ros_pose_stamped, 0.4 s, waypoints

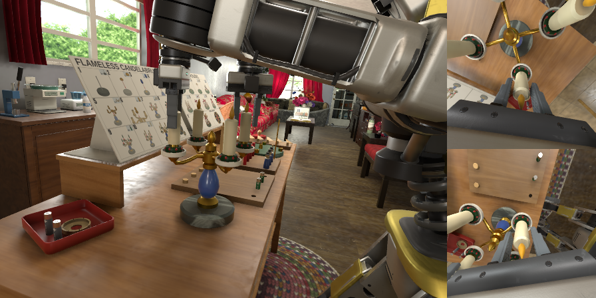R 372 -88 251, 0 0 -100, -90 -44 0, 38. L 499 53 251, 0 0 -100, -35 94 0, 38. Base. Camera 186 566 340, 34 -91 -24, -93 -36 7
right_pose: {position: {x: 0.3721, y: -0.0879, z: 0.2512}, orientation: {x: 0.849, y: -0.528, z: -0.002, w: 0.001}}
right_gripper: {position: 0.0378}
left_pose: {position: {x: 0.4992, y: 0.0534, z: 0.2507}, orientation: {x: -0.176, y: 0.984, z: 0.001, w: 0.002}}
left_gripper: {position: 0.0377}
base: {forward: 0.0000, left: 0.0000, turn_left: 0.000}

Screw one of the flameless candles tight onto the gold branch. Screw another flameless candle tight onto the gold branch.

right_pose: {position: {x: 0.3721, y: -0.0882, z: 0.2515}, orientation: {x: 0.994, y: -0.110, z: 0.002, w: -0.002}}
left_pose: {position: {x: 0.4989, y: 0.0531, z: 0.2507}, orientation: {x: -0.583, y: 0.812, z: -0.001, w: -0.001}}
base: {forward: 0.0001, left: 0.0000, turn_left: 0.000}
